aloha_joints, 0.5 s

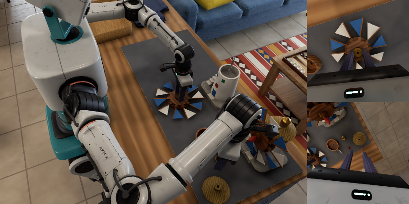R joints 140 82 -123 99 -81 105 57, 379 -481 1070, 0 0 -100, -64 -76 0, 38. L joints 89 -3 -103 70 94 -77 -114, 463 -69 871, 0 0 -100, 11 99 0, 34. Torso joints 381. Base. Camera 78 -693 1770, 23 56 -79, 92 -38 -1
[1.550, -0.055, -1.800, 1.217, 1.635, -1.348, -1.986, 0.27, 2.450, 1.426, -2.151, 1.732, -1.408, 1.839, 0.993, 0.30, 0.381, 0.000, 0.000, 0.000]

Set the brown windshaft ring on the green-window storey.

[1.529, -0.055, -1.799, 1.215, 1.612, -1.343, -2.539, 0.00, 2.449, 1.424, -2.151, 1.729, -1.407, 1.838, 0.992, 0.30, 0.380, 0.000, 0.000, 0.000]
